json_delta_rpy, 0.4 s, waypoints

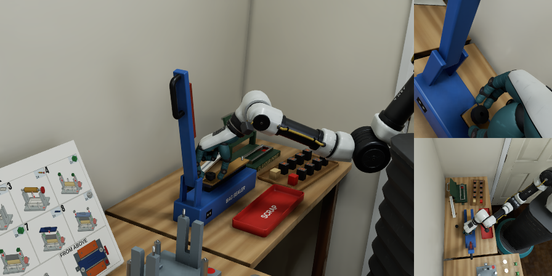R 531 -315 109, 0 0 -100, 98 -18 -1, 34, tips 15 22 124, 24 72 125, 6 71 125, -9 40 66, -21 39 59. Base. Camera 715 1134 748, -11 -93 -34, -99 9 7

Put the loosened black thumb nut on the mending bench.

{"arm": {"position": {"x": 0.9, "y": -0.1, "z": 0.2}, "grip": 0.07, "thumb": {"thumb_x": 0.5, "thumb_y": 16.7, "thumb_z": -3.0}, "index": {"index_x": -1.4, "index_y": -8.6, "index_z": -0.8}, "middle": {"middle_x": -0.5, "middle_y": -9.1, "middle_z": -1.8}, "ring": {"ring_x": -0.5, "ring_y": 0.0, "ring_z": -2.5}, "little": {"little_x": 0.5, "little_y": 0.5, "little_z": -2.5}}, "base": {"forward": 0.1, "left": 0.1, "turn_left": 0.0}}
